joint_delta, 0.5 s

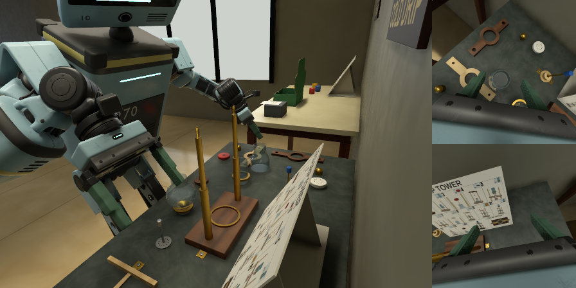R joints 61 61 -21 131 -128 92 45, 501 -335 302, 65 1 -76, 1 -100 0, 110. L joints 52 54 -39 138 -150 108 83, 427 312 172, 47 26 -85, 51 -86 1, 76. Torso joints 424. Base. Camera 760 -548 519, -49 78 -39, 86 50 -7

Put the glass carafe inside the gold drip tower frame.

R499500500500500499500500 L544467435487505573618500
